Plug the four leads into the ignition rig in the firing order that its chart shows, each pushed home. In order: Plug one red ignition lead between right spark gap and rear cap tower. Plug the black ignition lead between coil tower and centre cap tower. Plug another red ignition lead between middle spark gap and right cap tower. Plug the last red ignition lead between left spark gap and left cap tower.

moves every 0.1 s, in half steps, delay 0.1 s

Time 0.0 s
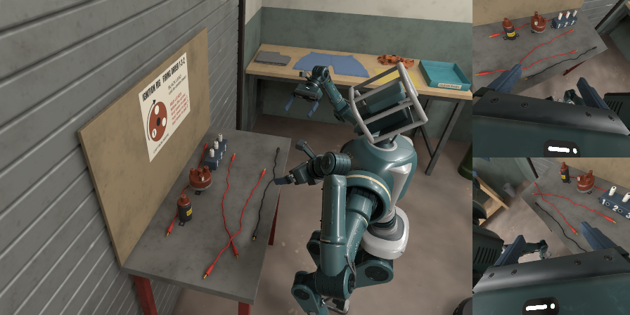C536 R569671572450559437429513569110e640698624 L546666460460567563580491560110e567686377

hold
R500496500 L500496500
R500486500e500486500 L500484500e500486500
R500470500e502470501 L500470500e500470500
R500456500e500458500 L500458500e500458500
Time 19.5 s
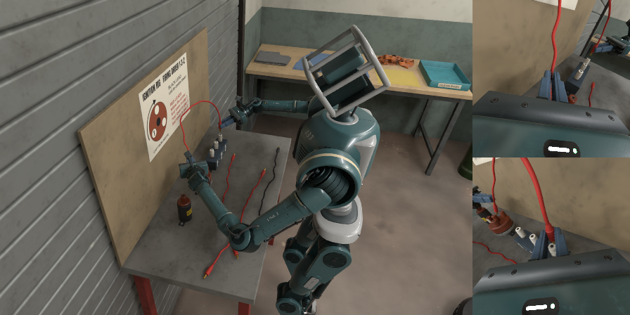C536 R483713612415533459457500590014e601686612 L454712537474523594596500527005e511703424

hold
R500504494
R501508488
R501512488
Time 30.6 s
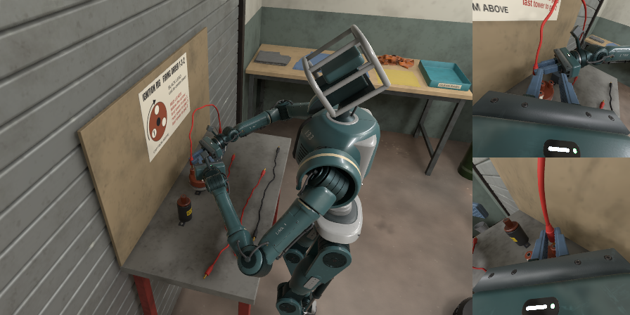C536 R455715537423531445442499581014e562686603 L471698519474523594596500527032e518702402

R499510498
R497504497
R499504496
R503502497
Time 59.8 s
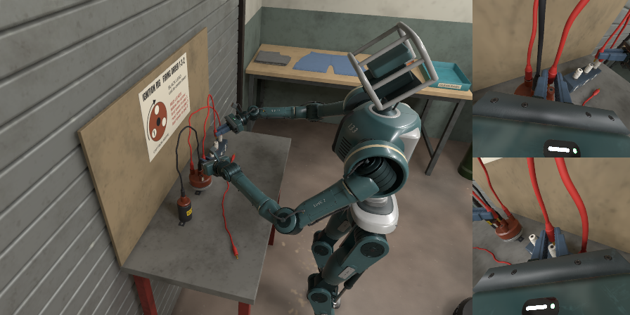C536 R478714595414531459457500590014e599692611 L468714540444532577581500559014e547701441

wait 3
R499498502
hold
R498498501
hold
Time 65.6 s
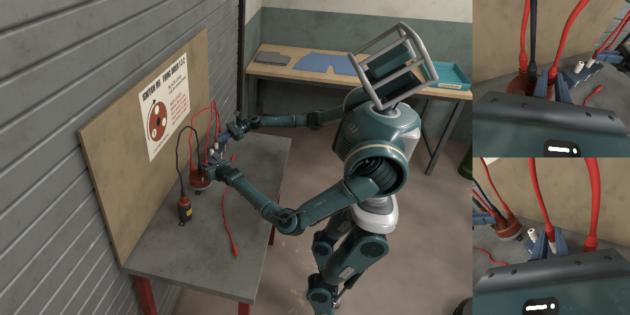C536 R478721593412522458457500590024e600700605 L470721542444530577581500559024e549703442

hold
L501500498
R506498502 L508496488
R513494506 L516492471
R523496508503498497500 L530490444
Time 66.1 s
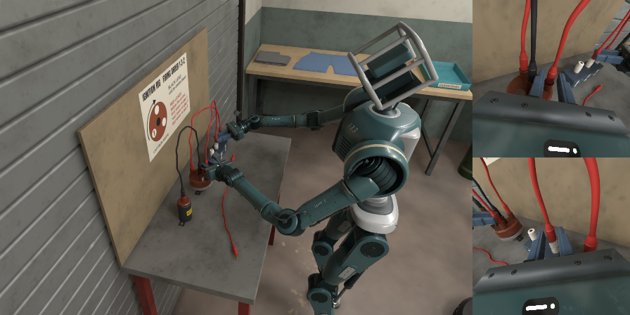C536 R479721593412522458457500590024e602700606 L471721540444531577581500559024e551704439

R531500509510496493500 L542490422501500498500
R529502506518492486500 L543494419497500497500
R524504503526488482500 L537498427491502495500
R520508501531486479500 L532504430481504493500
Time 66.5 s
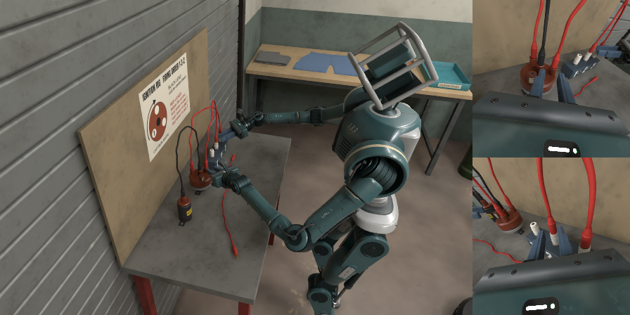C536 R485721595416532457453495588024e605694613 L479719525444533576581500559024e557706422

R521510500531486479508 L530508429474504489508
R521510500531488479500 L529510427468504487500
R519512499531488478500 L529512425464504486500
R518512497531488478500 L528514423464504486500
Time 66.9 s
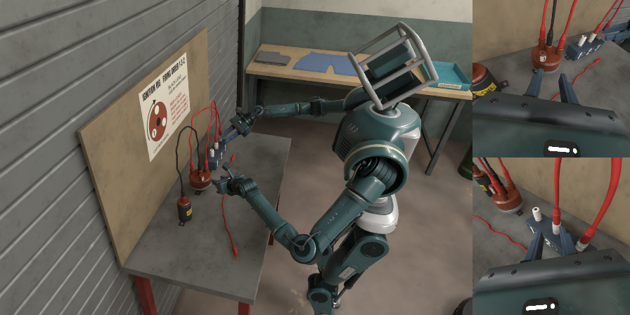C536 R489723594426554459443484581032e604685618 L486721509450551569583505556032e557700409

R518510497531488479500 L526516422464504486500e492452452
R518510497531486479500 L524516422463504485500
R516512496531486479500 L524516422463504485500
R514514494531488478500 L523516423465504484500
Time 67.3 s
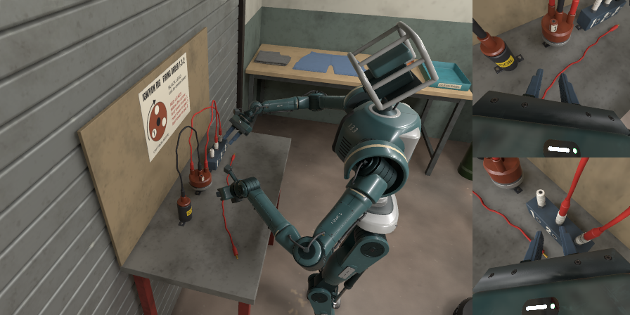C536 R493725594440573467433476570032e600679618 L491723492458573554585511552032e557690400

R514512495531488478500 L521518423465504484500
R514512495531486479500 L521518425464504486500
R514512495531486479500 L520518427464504486500
R512512495531488479500 L517516430464504486500
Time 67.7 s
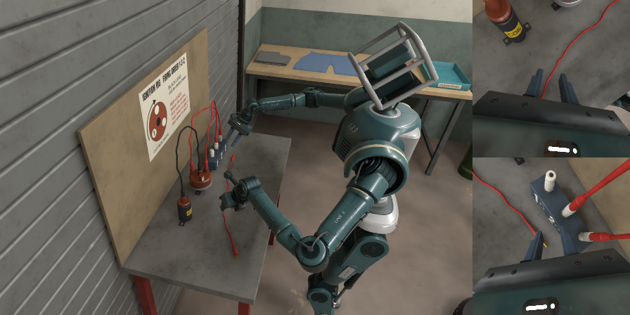C536 R496728593455587481423473557032e594675616 L496727476468588534588514546032e556684395

R510512494531488479500 L517516432463504485500
R509512496531488478500 L516518434463502484500
R511512499533488478500 L515516440465502484500
R509512498533488480500 L514516444464504486500
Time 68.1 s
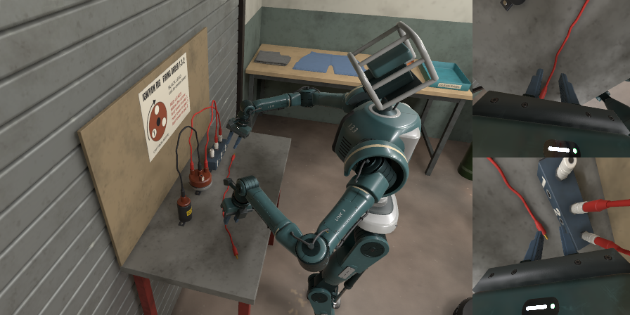C536 R498731592470596498414474544032e586672611 L500731462479597510590515540032e555681395

R509512498531488479500 L513516447464504486500
R508510500531488479500 L511514453464504486500
R508510500531488479500 L509512459464504486500
R506508502528488481500 L507510467466504487500
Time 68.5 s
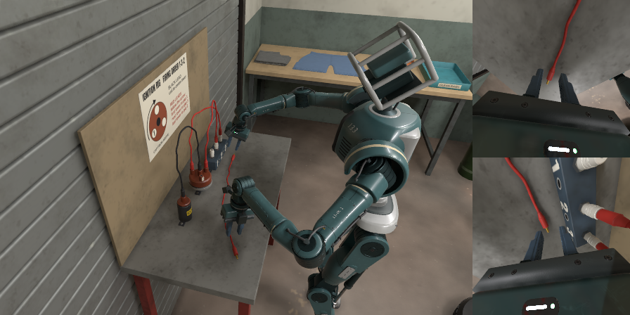C536 R500733592484597518407479530032e578670604 L502734451489598485593515533032e551680398

R504508501523490484500 L507510473472502488500
R502510501516494488500 L503510480479502492500
R502510499510496493500 L504512487487500496500
L502508494494500498500
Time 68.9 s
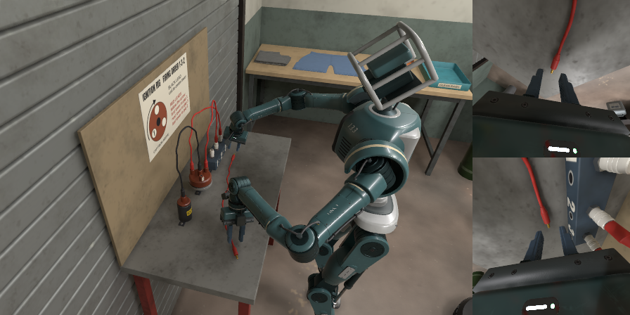C536 R501735592493594532403486521032e574670599 L503736446496594467595514528032e549681402

hold
L500500500
hold
R500502500
hold
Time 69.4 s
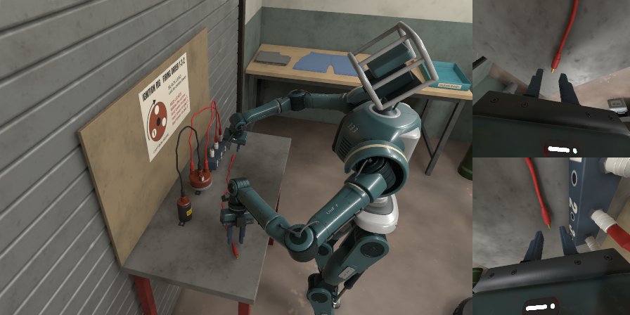C536 R501736592493594533403486520032e574670599 L504737445496594466595514528032e549681402

hold
R500502500 L502500501
hold
hold
hold
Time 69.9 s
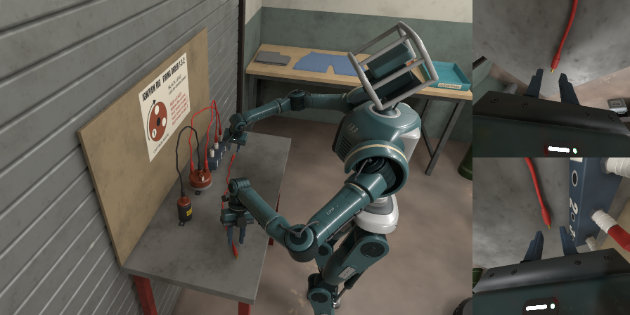C536 R501736592493594533403486520032e574670599 L504737445496594466595514528032e549681402

R501514498 L500516500500502500500
R499530496 L500532500500504500500
R500546494 L501546498500504500500
R498552493 L499552498500504500500
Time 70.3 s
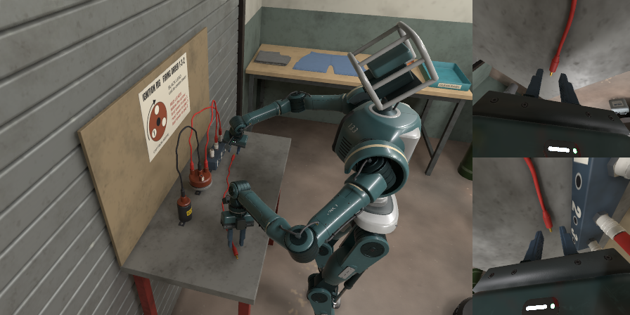C536 R501742591494594533403486520032e573672597 L504742445496594466595514526032e550683403

R499542496 L500542500
R500526500 L500528500
R500512500 L500512500
R500504500
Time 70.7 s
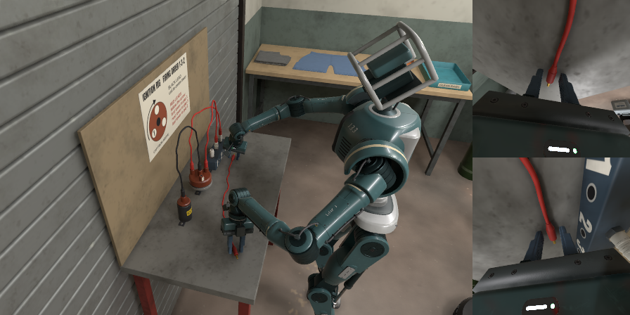C536 R501748591493594533403486520032e573675595 L504748445495594466596514525032e550685403

hold
R500504500500498500468 L500506500500500500468
hold
R498504501500500500500
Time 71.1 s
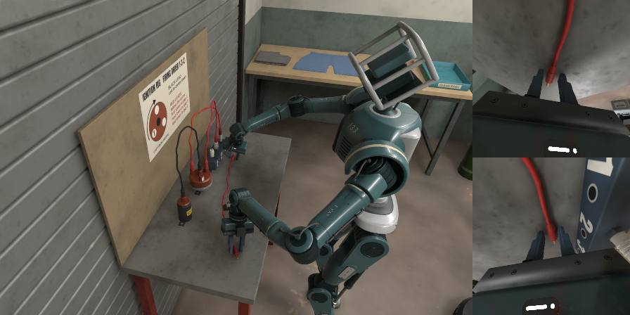C536 R501748591493594533403486520018e573675595 L504749445495594466596514525020e550685403

L496504499
hold
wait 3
R499488498498502501500 L497488503504500501500
R497468495495504505500 L495468509508500502500
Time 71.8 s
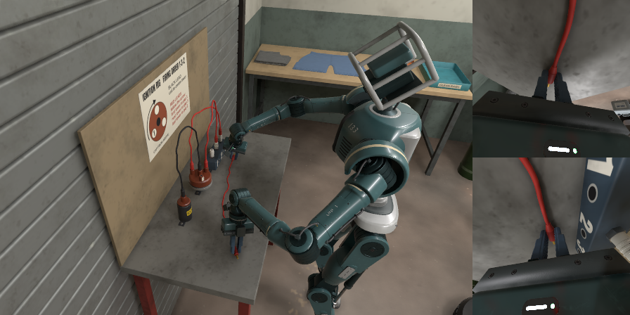C536 R501748590493594533403486520014e573675595 L504748445495594467596514525014e550685403

R496440491485506510500 L493442519517498507500
R499424487477510516500 L493424527524496511500
R499422489472512519500 L491420533530496512500
R498426491470514519500 L488426536532496511500
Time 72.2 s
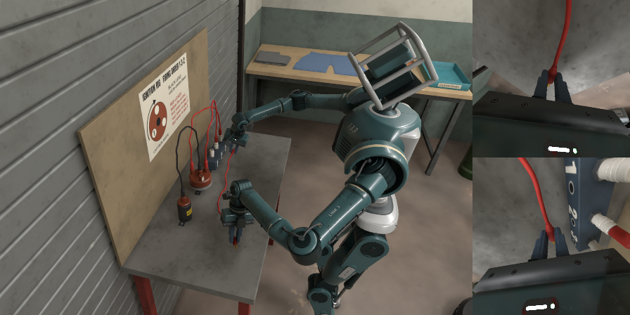C536 R501733588485597520407479529014e578670604 L502734451489598482594516530014e551680398

R498430491470514519500 L485430539534496512500
R498430491469514521500 L484430543534496513500
R497432495469514521500 L483432545534496513500
R497436497467514520500 L482434549534496513500
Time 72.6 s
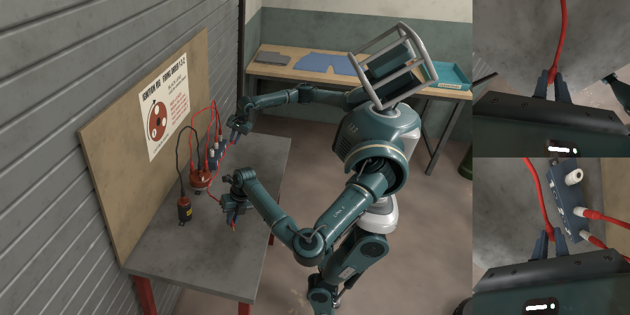C536 R500718587472596501414474544014e586667613 L499719459480598506592517537014e552677395

R497440497469512521500 L481438553534496513500
R495442496469512521500 L479442554532498513500
R495446496470514519500 L478446556534498512500
R492450498470514519500 L476450558534496512500
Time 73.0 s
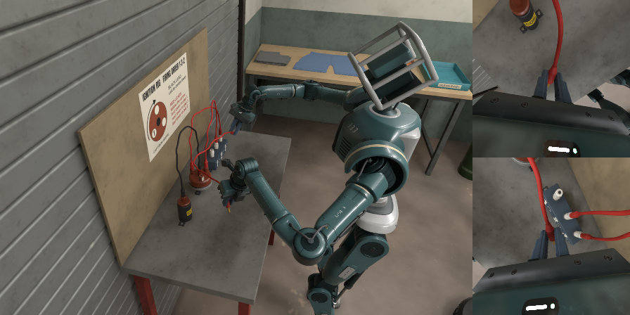C536 R499705586457589483423474558014e593666619 L494706471471591529589515543014e552676396

R492456500469514521500 L473454559534496513500
R490460499469512521500 L473458561534496513500
R488466497469512521500 L472466563534496513500
R485472496469514521500 L472472563534496513500
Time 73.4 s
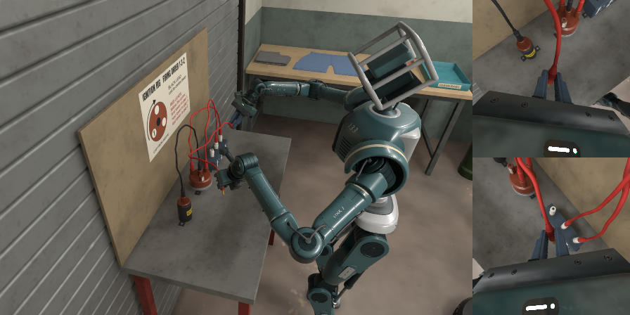C536 R497697586443576470433477570014e600668622 L489698484461579548586512549014e550679399

R482480497469514521500 L468478562534496513500
R480486497469514521500 L468484564534496513500
R477494494471514521500 L467492566534496513500
R473502493471514521500 L465500565534496513500
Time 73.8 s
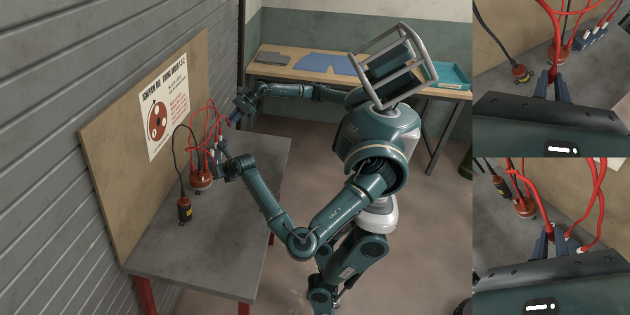C536 R493693585429559462444485581014e604673623 L482694497453561564584507554014e550686405

R469512491469514521500 L466510563534496513500
R465520490469514521500 L464520563534496513500
R461534485472512519500 L461532566532496513500
R455546481476510518500 L458544567526496511500
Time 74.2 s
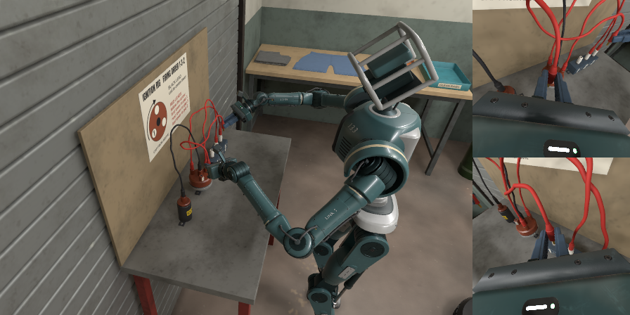C536 R486698583418539458453496588014e604681620 L474698511446539575582502558014e551695414

R455554481484508512500 L463552560517498507500
R459554482 L468554547
R467548485 L475546537
R475540487 L482540528
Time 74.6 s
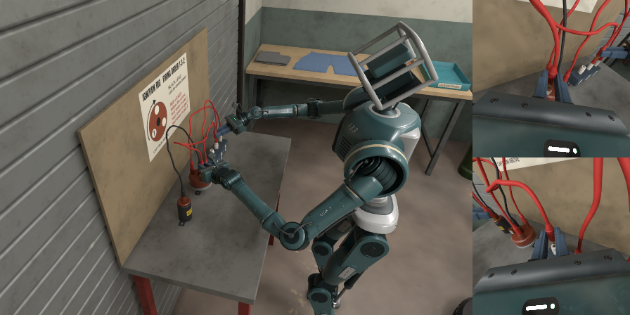C536 R477709579414531459457500590014e598690611 L467709522445531577581500558014e549700426

R480532490 L486532521
R485524494 L488524513
R493514496 L494512507
hold
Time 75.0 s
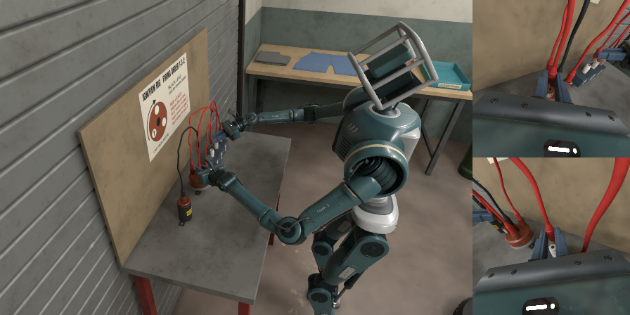C536 R474714578414531459457500590014e595693607 L465714525445532577581500558014e548700430

hold
hold
hold
hold
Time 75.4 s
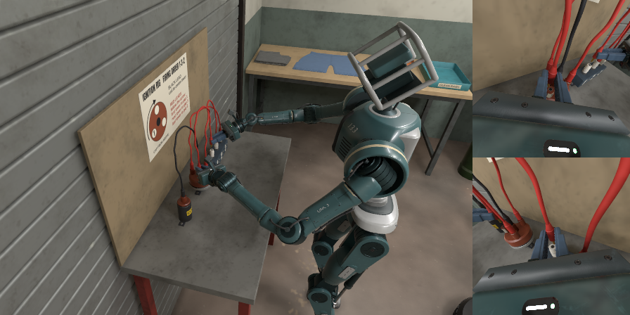C536 R474714577414532459457500590014e595693607 L465714525445532577581500558014e549700430

R500498500
R499496502
hold
hold
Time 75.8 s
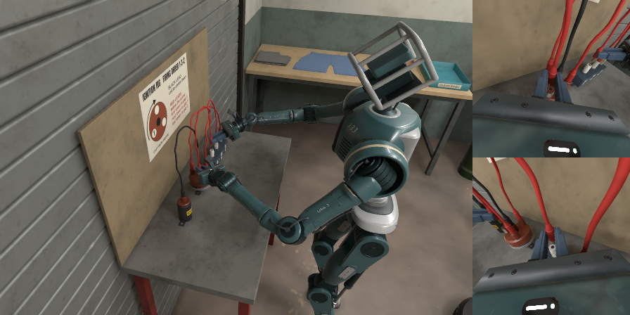C536 R474714578414532459457500590014e595692607 L465714525445532577581500558014e549700430

hold
R502504494498500499500 L505504505502500501500
R503510488 L508508508504500501500
R505514489 L508510508
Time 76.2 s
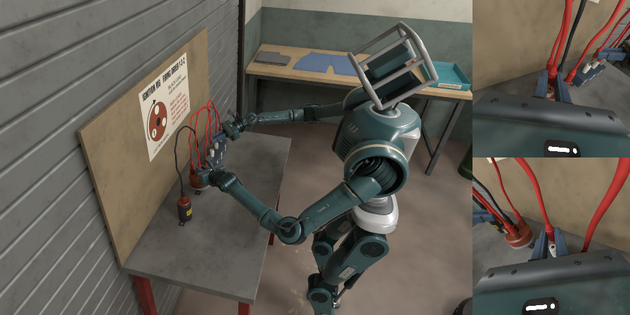C536 R474714577415531459457501590014e595693607 L466715526445531577581499558014e549701430

R504514495 L505510505
R501514498 L501514502
R498514499 L500514500
R497510497 L499510502
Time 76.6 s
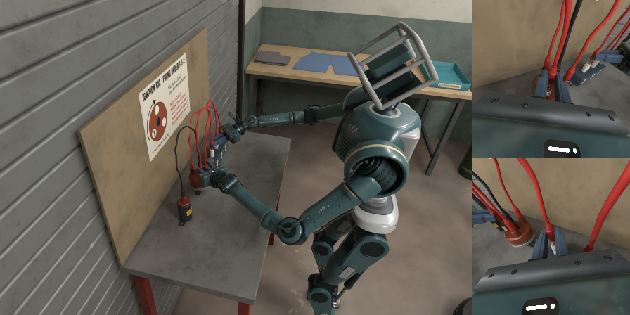C536 R474717576415531459457501590014e596694606 L466717527444530578581499558014e550702431

L497506503
R499506496 L496506501
R504506495 L497508497
R504508499 L499508496
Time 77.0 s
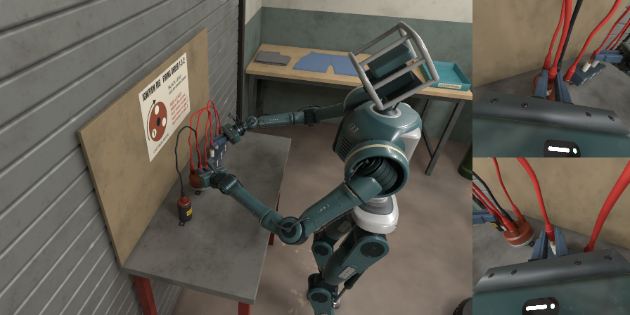C536 R475717576414531459457500590014e596695606 L466718527445530578581499558014e550702431

R503508503 L503510497
R501510504 L504510499
R496512505 L503510505
R498516501 L501514504498500499500
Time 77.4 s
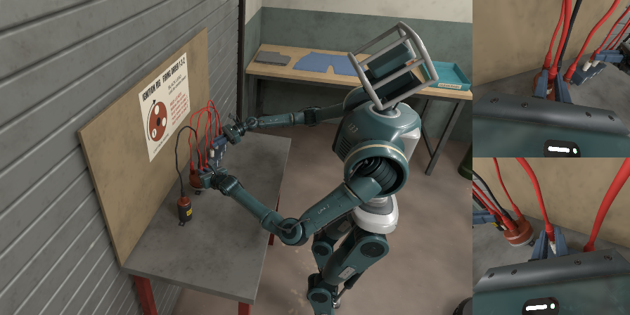C536 R474719576415531458456501590014e596695605 L466719526444530577581500559014e550703431

R500520500 L498522501
R499530498501500498500 L498532501497500497500
R499532498502500494500 L498532499495500496500
R501542498503500490500 L498540499493500494500
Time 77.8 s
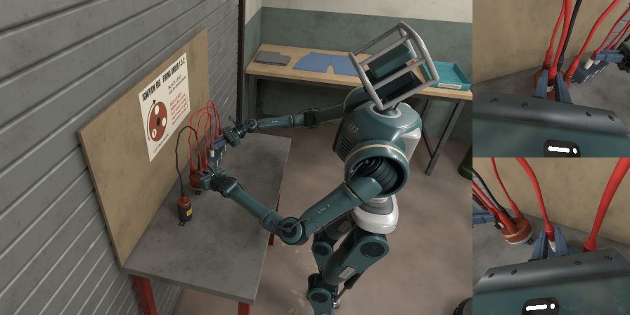C536 R474721576414531459457500590014e595697603 L466721527444530577581500559014e550703432

R501548498 L498548499491500493500
R500550500503498490500 L498550501
R501546498 L498548501
R500534500502498492500 L498534501494502492500
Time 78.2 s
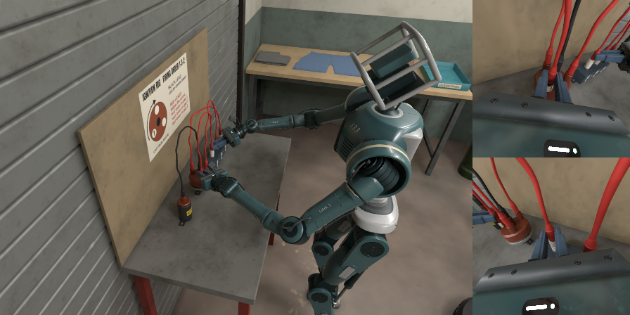C536 R475721576414531459457500590014e595697603 L466722527443529577581501559014e550703432

R499518498502498494500 L498518499497502495500
R499508498501498496500 L498508499
R500500500499498498500 L498500499498500499500
L498498499500500500500
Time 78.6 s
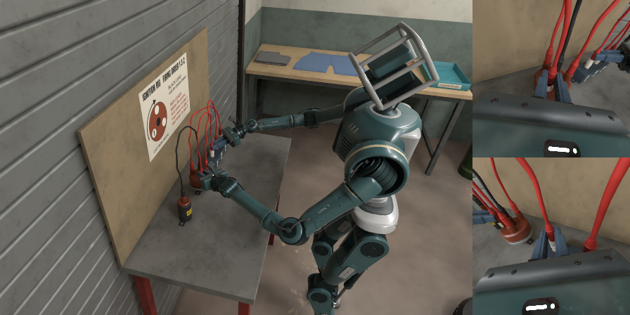C536 R474721576414531459457501590014e596697604 L466722527444530577581500559014e551703431

R500498500
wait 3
R500496500 L498496499
hold
hold
R500500500500500500500
hold
hold
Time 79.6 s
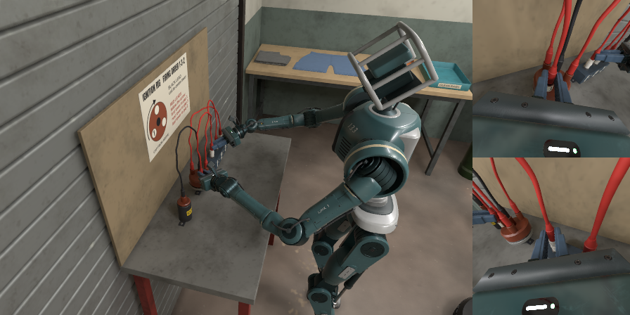C536 R474721576414531459457501590014e596697604 L466722527444530577581500559014e551703431

hold
R500500500500500500510 L498496499500500500510
hold
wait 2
R506500502 L504500495
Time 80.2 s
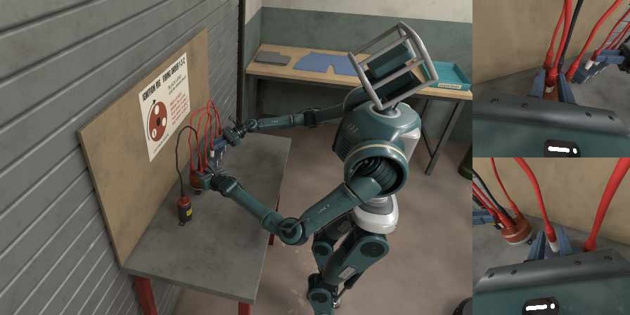C536 R474721576414531459457501590024e596697604 L466721526444530577581500559024e550703431

R520496510 L513498483
R543490518500498500536 L530492465500500500536
R572482524 L554484448
R592472521 L573474439
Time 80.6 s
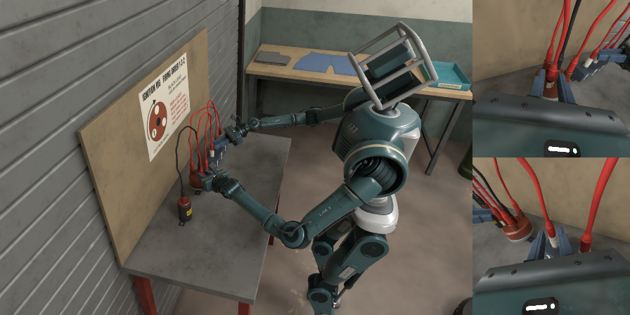C536 R481720579415531458456501590029e604695611 L470720521444530577581500559031e555705423

R601462509 L586464443
R600458499 L590458452500502500500
R591462494498500499500 L581462462
R572468493 L566470471
